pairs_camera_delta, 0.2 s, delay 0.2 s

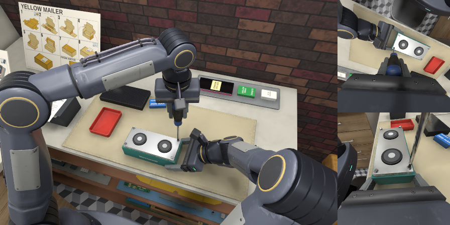R 17 146 793, -75 17 65, 33 -75 57, 90. L 26 3 658, 5 61 79, -100 1 5, 29. Base. Camera 1542, -4 -61 -79

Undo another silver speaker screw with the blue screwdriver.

R: position x=-1 y=+1 z=+1 rotation rx=-0.1 ry=-0.1 rz=-0.2 grip=-10 | L: position x=-1 y=+0 z=+1 rotation rx=-2.5 ry=-31.7 rz=-40.4 grip=-28 | base forward=+0 left=+0 turn_left=+0.0
